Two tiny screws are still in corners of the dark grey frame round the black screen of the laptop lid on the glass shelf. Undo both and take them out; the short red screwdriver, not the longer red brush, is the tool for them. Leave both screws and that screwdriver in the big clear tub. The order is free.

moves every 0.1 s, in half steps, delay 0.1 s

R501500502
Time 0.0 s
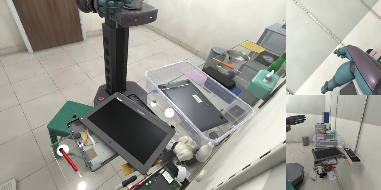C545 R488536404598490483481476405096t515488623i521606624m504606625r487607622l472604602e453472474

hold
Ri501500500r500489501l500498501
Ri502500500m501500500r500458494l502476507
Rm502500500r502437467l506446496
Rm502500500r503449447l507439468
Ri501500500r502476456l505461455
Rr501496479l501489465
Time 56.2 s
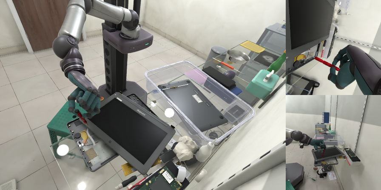C545 R467595320483551416598501480000t518536607i519555608m506545563r490543556l478542551e433553453

R549498632502540499500t501510496i502490494
R548498630502542499500t501511495i502489493
R543500624502538499500t501512494i502488492e623368567
R539502612500534500500i503487491e615396560
R532506597500524500500e586428549
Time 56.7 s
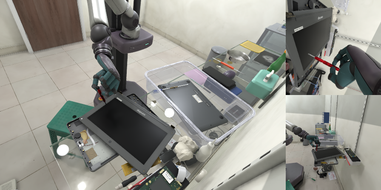C545 R476595345461551424589500454000t518536607i519555608m506545563r490543556l478542551e447523470

R527512580501516502500t501512494e557454537
R521514560e532472526
R515512542
R510508525t501508496i502490493
Rt500505498i501493495
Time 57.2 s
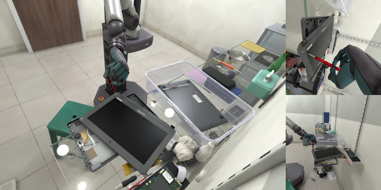C545 R480597361452551429583501444000t518536607i519555608m506545563r490543556l478542551e459513477

hold
hold
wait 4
R500500500
hold
hold
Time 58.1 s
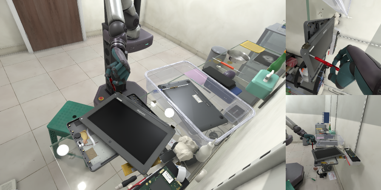C545 R481598362452551429583501444000t518536607i519555608m506545563r490543556l478542551e459513478

hold
R498500504
R498504507
R496506508
R496506508
hold
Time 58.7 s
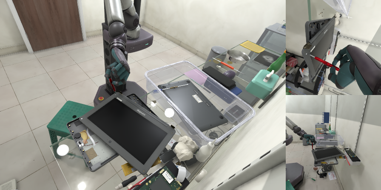C545 R481599363452551429583501444000t518536607i519555608m506545563r490543556l478542551e459513478

hold
hold
R501500502
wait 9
R500500500
hold
hold
hold
hold
hold
hold
R500500500
R499500498
hold
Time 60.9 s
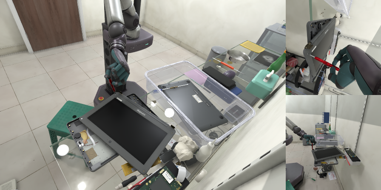C545 R480599363452551429583501444000t518536607i519555608m506545563r490543556l478542551e458513477

hold
hold
hold
hold
hold
R500500500
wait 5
R498498501
R499500498
hold
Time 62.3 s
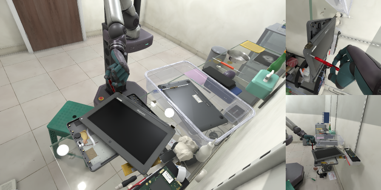C545 R480600362452551429583501444000t518536607i519555608m506545563r490543556l478542551e458514477

hold
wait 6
R501498504
hold
R502500503
R501500502
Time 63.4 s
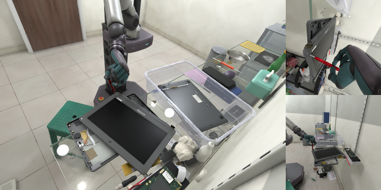C545 R480600362452551429583501444000t518536607i519555608m506545563r490543556l478542551e458514477

hold
R498500501i502492494
Ri502493495
Rt500506498i502492494
Rt500505498i501493495
Rt500506498i501492494
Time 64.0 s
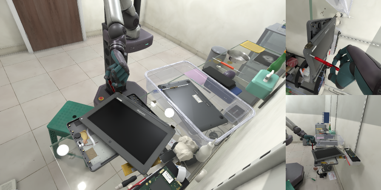C545 R480600362452551429583501444000t518536607i519555608m506545563r490543556l478542551e458514476

Rt500505498i501493495
hold
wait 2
R501500502497500500500
R502500506492500503500
R506500511488500507500
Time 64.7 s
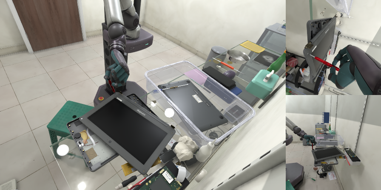C545 R480600362452551429583501444000t518536607i519555608m506545563r490543556l478542551e458514476

R508498514486500511500
R509498515484500512500t501506497i502492494
R509500515484500512500t501507497i502491493
R508500514483500511500t501509496i503489492
R507500509t501510496
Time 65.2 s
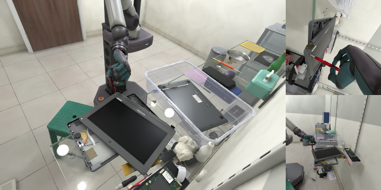C545 R481599364449541425583501444000t518536607i519555608m506545563r490543556l478542551e458514476

R505500506494500505500t501511495i503488491
R502500503497500502500t501512495i503487491
Rt501512494
hold
hold
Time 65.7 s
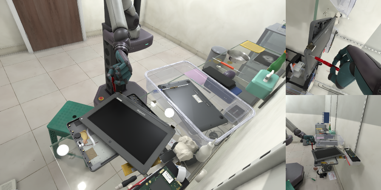C545 R482599365447535423583501444000t518536607i519555608m506545563r490543556l478542551e458514475

Rt501514493i503485489
Rt502518489i504482485
Rt502519489i504481485
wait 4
R501502502500498500500
R501502502500486500500
R501502502500472500500e434526516
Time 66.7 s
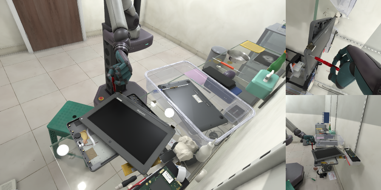C545 R482599365448535422583501444000t518536607i519555608m506545563r490543556l478542551e458514475

R498502501500462500500
R498502501502458499500
R498502501502456499500
R501502502500456500500
R500502503500456500500
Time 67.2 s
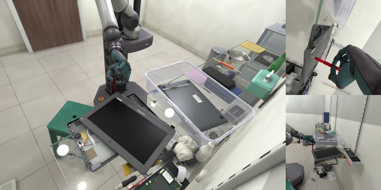C545 R484599365467536413594501465000t517537606i519556609m506545563r490543556l478542551e442522478

R496502501500458500500
R489502499501466502500t504517490i505480483
R489502499498472501500e407644517
R493504501500476503500e447592510
R501502502500476500500e474550505
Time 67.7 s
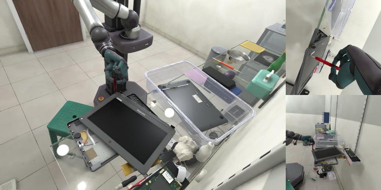C545 R484599364490536407599501490000t517537606i518556609m506545563r490543556l478542551e415549483

R505500504499468498500e486534501
R507498502498462497500
R506498501498456497500
R503500500499456498500t503517492i505479482
R501500502500464500500
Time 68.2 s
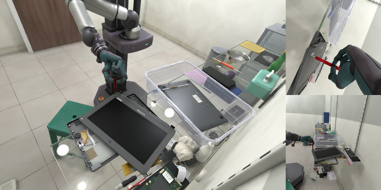C545 R485599364509536407599501510000t518537605i518556609m506545563r490543556l478542551e412557483

hold
hold
R500502500498496501500
hold
hold
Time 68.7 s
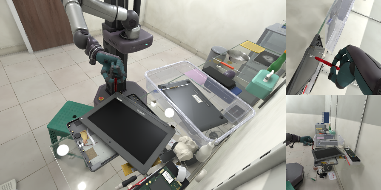C545 R486599365523536410597500525000t518537606i519556609m506545563r490543556l478542551e411561481

hold
R500502503500488500500
R500502503500476500500
R501502502500466500500
R500502500500462500500
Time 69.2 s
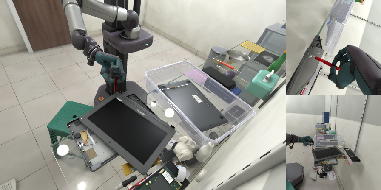C545 R486599365530535411595501532000t518537606i519556609m506545563r490543556l478542551e411563480

R500502500500460500500
R500502500500460500500
R501502502500460500500
R501502502501460502500
R501502502501460502500
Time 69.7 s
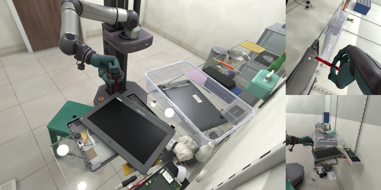C545 R487599365553535423583500556000t518537606i519556609m506545563r490543556l478542551e412568473

R503502500498462501500
R501502502498472501500
R501502502
hold
Rt502517492i505479481
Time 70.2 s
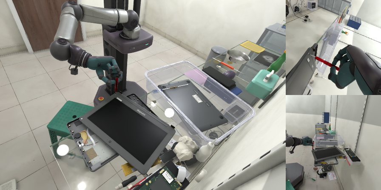C545 R488599366567535435570501572000t518537606i519556609m506545563r490543556l478542551e417572464

hold
hold
hold
hold
Rt502515493i505481483
Rt502513494i505482484
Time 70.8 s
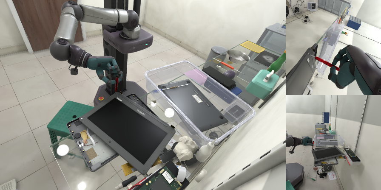C545 R488599366567535435569501572000t518537607i519556609m506545563r490543556l478542551e417572464

Rt501512495i504483485
R501498502t501511495
R501494502i504484486
R500490500t502510496
R500482497500502500500t501508497i503486488
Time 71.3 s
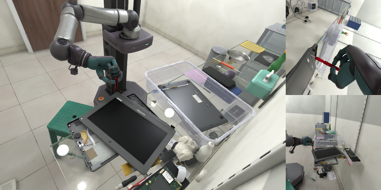C545 R488599366567535435569501572000t518537607i519555608m506545563r490543556l478542551e417571464

R502474496500506500500t500505498i502491493
R503476488503516500500t500505498i501493495
R503482478505528504500
R504490469508538504500
R506496465508542504500
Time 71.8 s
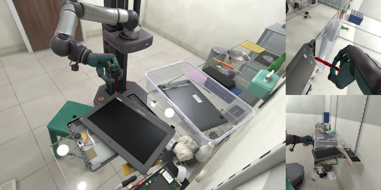C545 R488595363560537429576500565000t518536607i519555608m506545563r490543556l478542551e417568465

R506498462508544504500
R507498459506546505500t501507497i502492495
R505498458506546505500t501508496i502491494
R507498459506546505500t500509496i502490493
R508498458506546505500t501510495i502489492
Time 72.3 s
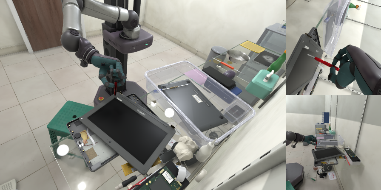C545 R488595354535543417592500539000t518536607i519555608m506545563r490543556l478542551e418561467

R508498458506546505500t501512494i502488491
R507498457506546505500i501487491
R508498458508544504500
R505498464505538504500
R505496474505530504500
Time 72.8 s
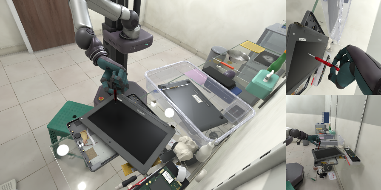C545 R488596345506549413600502508000t518536607i519555608m506545563r490543556l478542551e425549466

R503496485502520503500
R501496494501510502500t501508496i502490493
Rt500505498i501493495
hold
hold
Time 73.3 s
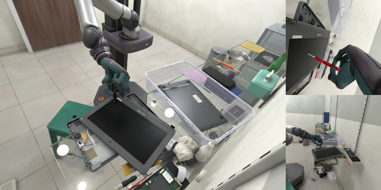C545 R488595342496550414600503497000t518536607i519555608m506545563r490543556l478542551e431543464

hold
R501498507500506500500
R499498511498512501500
R498496520498524501500
R496496528497534502500
R494496535496542501500
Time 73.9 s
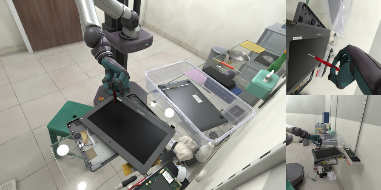C545 R488596343491550414600503492000t518536607i519555608m506545563r490543556l478542551e432540465

R494498538494548502500
R491498537494550502500
R491498537495550504500t501507497i502492494
R488496537495550504500t501508496i502491494
R488496537495550504500t501510495i502489493e617432511
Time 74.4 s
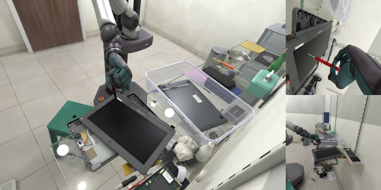C545 R485595349464547420592504461000t518536607i519555608m506545563r490543556l478542551e446524470

R488494537494552502500t501511495i502488492e609446507
R488496537496552501500t501512494i502487491e598460502
R487496535497550502500e586472499
R488498537497548502500
R491506537498542504500t502512494
